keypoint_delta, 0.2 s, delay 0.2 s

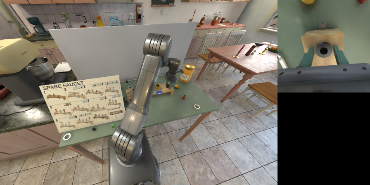R 275 575 649, 0 100 0, 24 0 -97, 50. Base. Head -14 46. Camera 662, 0 72 70, 100 0 0

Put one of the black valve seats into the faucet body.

R475467471 B500500500
